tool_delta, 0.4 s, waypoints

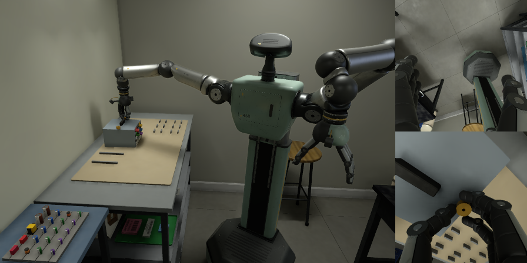R -454 569 1589, 0 100 0, -64 0 77, 19, tips 0 -15 145, 23 6 144, 0 21 148, -23 7 145. L 378 387 668, 0 100 0, -83 0 55, 126, tips 0 76 145, 23 -74 147, 0 -74 147, -23 -74 147. Base. Camera 718, 1 39 92, 100 -2 0

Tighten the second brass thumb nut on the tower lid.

R502500500501500538483t500514495i500497499m500479492r500498499 L500500500 B500500500
